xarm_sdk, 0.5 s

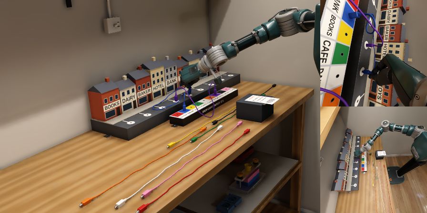R 740 -142 88, 53 -46 -71, 64 77 -2, 0, tips 9 47 121, 19 37 120, 6 45 66, -10 42 58, -22 41 53. Base. Camera -220 1153 550, 62 -71 -32, -77 -64 -8
arm.set_servo_cartesian([740.2, -142.0, 88.1, -178.4, 44.5, 141.5])
arm.set_gripper_position(0)
arm.move_thumb(8.7, 47.3, 120.7)
arm.move_index(19.3, 36.5, 119.6)
arm.move_middle(6.0, 44.7, 65.7)
arm.move_ring(-10.0, 41.9, 58.4)
arm.move_little(-21.6, 40.9, 52.9)
base.move(0.0, 0.0, 0.0)

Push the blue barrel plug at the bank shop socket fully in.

arm.set_servo_cartesian([744.4, -169.0, 82.9, -178.4, 44.5, 141.5])
arm.move_thumb(15.9, 43.2, 123.0)
arm.move_index(18.6, 41.1, 121.9)
arm.move_middle(6.0, 43.7, 66.7)
arm.move_ring(-10.0, 41.9, 58.8)
arm.move_little(-21.6, 40.9, 53.8)
base.move(0.0, -0.1, 0.0)
